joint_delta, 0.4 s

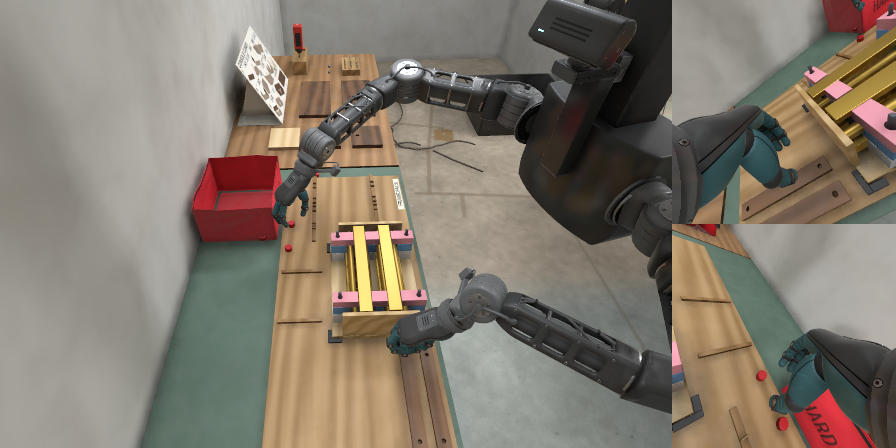R joints 97 43 -107 76 88 -44 16, 701 -244 893, 0 -1 -100, 94 34 -1, 46, tips 15 17 125, 24 79 125, 6 79 125, -10 41 66. L joints 75 64 -79 117 59 -62 43, 543 226 893, 0 0 -100, -97 26 0, 36, tips 15 -21 124, 23 -72 125, 6 -73 126, -10 -40 66. Torso joints 252. Base. Camera 811 600 1698, -19 -68 -70, -96 28 -1

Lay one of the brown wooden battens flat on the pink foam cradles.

R410414559335614519258488t500503500i500492500m500493500r500499500 L477550456439516610428501t500500500i500499500m500500500r500500500 T499 B500500500
